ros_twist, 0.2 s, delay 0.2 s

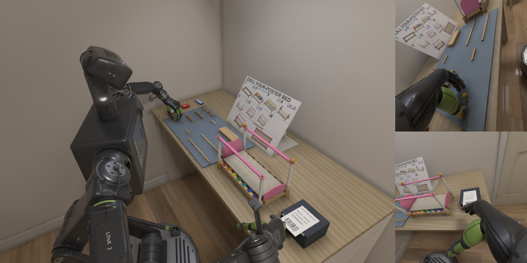R 447 -285 181, -25 71 -66, 97 18 -18, 96, tips 15 -12 123, 21 106 124, 4 106 125, -13 107 122, -28 104 102. L 203 619 32, 2 -2 -100, -89 46 -3, 25, tips 15 -27 124, 24 -67 125, 6 -67 125, -10 -40 66, -22 -39 59. Base. Camera 271 -718 839, 4 82 -57, 99 -10 -7

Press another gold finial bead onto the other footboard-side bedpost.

right_twist: {linear: {x: 0.000, y: 0.000, z: 0.000}, angular: {x: 0.00, y: 0.00, z: 0.00}}
right_gripper: {position: 0.096}
right_thumb: {thumb_x: 0.000, thumb_y: 0.000, thumb_z: 0.000}
right_index: {index_x: 0.000, index_y: 0.000, index_z: 0.000}
right_middle: {middle_x: 0.000, middle_y: 0.000, middle_z: 0.000}
right_ring: {ring_x: 0.000, ring_y: 0.000, ring_z: 0.000}
right_little: {little_x: 0.000, little_y: 0.000, little_z: 0.000}
left_twist: {linear: {x: -0.002, y: 0.002, z: -0.006}, angular: {x: 0.00, y: 0.00, z: 0.00}}
left_gripper: {position: 0.020}
left_thumb: {thumb_x: 0.000, thumb_y: -0.021, thumb_z: 0.000}
left_index: {index_x: 0.000, index_y: 0.019, index_z: 0.001}
left_middle: {middle_x: 0.000, middle_y: 0.028, middle_z: 0.000}
left_ring: {ring_x: 0.000, ring_y: 0.000, ring_z: 0.000}
left_little: {little_x: 0.000, little_y: 0.000, little_z: 0.000}
cmd_vel: {linear: {x: 0.000, y: 0.000}, angular: {z: 0.00}}
